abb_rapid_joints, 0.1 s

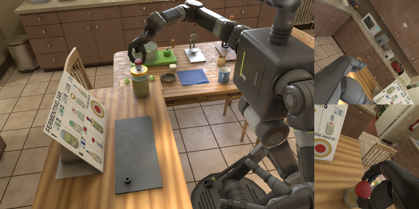R joints 109 66 -98 113 64 -89 79, 469 -355 1152, 0 0 -100, 83 -56 0, 36, tips 15 19 124, 24 69 125, 6 70 125, -10 42 56, -22 41 51. L joints -2 32 68 127 86 -85 74, 317 442 1239, 63 -77 -9, -75 -64 19, 96, tips 15 12 123, 21 -106 124, 4 -106 125, -13 -107 122, -28 -104 102. Torso joints 385. Base. Camera 521 725 1718, -10 -78 -62, -99 16 -5
T_ROB_R: MoveAbsJ [109.0,66.0,-97.8,112.8,64.4,-89.2,79.3], vmax, fine, tool0;
T_ROB_R: g_MoveTo 35.6;
T_ROB_R: Set_thumb [15.0,18.9,124.4];
T_ROB_R: Set_index [24.3,69.0,125.3];
T_ROB_R: Set_middle [6.4,69.9,125.5];
T_ROB_R: Set_ring [-9.9,41.6,56.4];
T_ROB_R: Set_little [-21.8,41.4,51.0];
T_ROB_L: MoveAbsJ [-2.1,32.5,68.0,126.9,86.3,-85.3,73.8], vmax, fine, tool0;
T_ROB_L: g_MoveTo 96.0;
T_ROB_L: Set_thumb [15.0,12.0,123.1];
T_ROB_L: Set_index [21.1,-105.6,124.2];
T_ROB_L: Set_middle [4.0,-106.2,125.3];
T_ROB_L: Set_ring [-12.6,-106.9,121.5];
T_ROB_L: Set_little [-28.2,-104.4,102.2];
Set_torso [385.0];
Set_base [0.0,0.0,0.0];

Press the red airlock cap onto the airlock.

T_ROB_R: MoveAbsJ [109.8,71.5,-96.2,109.2,64.9,-87.6,70.1], vmax, fine, tool0;
T_ROB_R: g_MoveTo 20.6;
T_ROB_R: Set_thumb [16.8,37.6,120.5];
T_ROB_R: Set_index [23.0,60.0,123.3];
T_ROB_R: Set_middle [6.2,61.5,123.1];
T_ROB_R: Set_ring [-10.1,43.3,55.8];
T_ROB_R: Set_little [-21.4,41.3,50.9];
Set_base [0.1,-0.1,0.0];
